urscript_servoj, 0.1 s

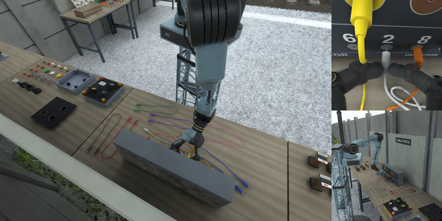R joints -42 74 10 118 37 -62 84, 520 390 62, 71 13 -69, 24 -97 7, 5, tips 0 -17 159, 30 95 176, 0 12 162, -30 95 176. Torso joints 822. Camera 779 549 855, -43 -46 -78, -70 71 -3
servoj([-0.7395, 1.2975, 0.1805, 2.0634, 0.6372, -1.0864, 1.4598])
rq_move(246)
set_thumb([0.000, -0.017, 0.159])
set_index([0.030, 0.095, 0.176])
set_middle([0.000, 0.012, 0.162])
set_ring([-0.030, 0.095, 0.176])
set_torso([0.822])

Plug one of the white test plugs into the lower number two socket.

servoj([-0.7389, 1.2979, 0.1804, 2.0508, 0.6623, -1.0857, 1.4555])
rq_move(255)
set_thumb([0.000, 0.001, 0.147])
set_middle([0.000, -0.019, 0.139])
set_ring([-0.030, 0.094, 0.176])
